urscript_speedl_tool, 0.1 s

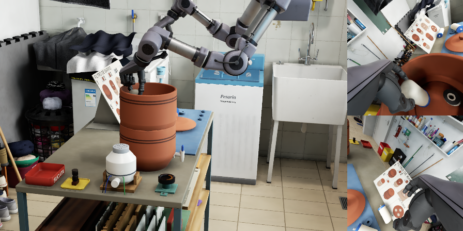R -52 369 2450, 0 100 0, -96 1 -29, 67, tips 15 6 124, 24 87 126, 5 87 125, -11 40 66, -27 38 59. L -141 462 1809, 0 100 -1, 71 -1 -70, 28, tips 15 -16 124, 23 -73 126, 5 -45 63, -12 -41 56, -28 -40 51. Base. Camera 754, 1 29 96, 100 -2 0

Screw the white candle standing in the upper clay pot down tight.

speedl(in_tool([0.000, 0.000, 0.000, 0.00, 0.00, 0.00]), a=5) # right
rq_move(79) # right
set_thumb([0.000, 0.000, 0.000]) # right
set_index([0.000, 0.000, 0.000]) # right
set_middle([0.000, 0.000, 0.000]) # right
set_ring([0.000, 0.000, 0.000]) # right
set_little([0.000, 0.000, 0.000]) # right
speedl(in_tool([0.000, -0.010, 0.001, 0.06, -0.02, 2.14]), a=5) # left
rq_move(220) # left
set_thumb([0.000, 0.000, 0.000]) # left
set_index([0.000, 0.000, 0.000]) # left
set_middle([0.000, -0.008, -0.009]) # left
set_ring([-0.002, -0.027, -0.014]) # left
set_little([-0.003, -0.014, -0.005]) # left
set_base([0.000, 0.000, 0.00])
